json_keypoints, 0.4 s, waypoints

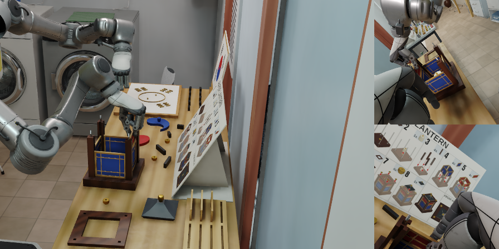R 585 0 166, 2 0 -100, 100 -9 2, 0, tips 16 38 134, 18 55 135, 7 49 68, -12 47 60. L 481 250 202, 0 0 -100, -17 98 0, 17, tips 15 -27 134, 16 -75 136, 7 -46 80, -11 -44 71. Base. Camera 848 -1397 842, -6 91 -41, 100 9 4
{"right": {"points": [582.4, -0.2, 285.7, 575.2, 1.0, 165.5, 595.1, -0.8, 166.0], "thumb": [16.4, 37.7, 134.2], "index": [18.2, 54.6, 135.3], "middle": [7.1, 48.9, 67.6], "ring": [-11.6, 46.8, 59.7]}, "left": {"points": [480.4, 249.7, 322.1, 477.7, 268.1, 202.1, 484.1, 231.8, 202.1], "thumb": [14.8, -27.5, 133.7], "index": [16.4, -74.7, 135.5], "middle": [6.7, -46.4, 79.9], "ring": [-10.7, -43.6, 70.9]}, "base": [0.0, 0.0, 0.000]}

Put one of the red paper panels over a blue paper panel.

{"right": {"points": [582.3, -0.9, 297.8, 574.6, 0.9, 177.6, 594.5, -0.9, 178.0], "thumb": [16.2, 36.5, 133.4], "index": [17.5, 57.3, 136.2], "middle": [7.1, 48.0, 67.6]}, "left": {"points": [480.6, 249.3, 322.2, 477.9, 267.9, 202.2, 484.3, 231.3, 202.2], "thumb": [14.8, -26.1, 133.6], "index": [16.0, -74.7, 135.5], "middle": [6.6, -46.6, 79.9], "ring": [-10.7, -43.5, 70.4]}, "base": [-0.5, -0.1, 0.000]}
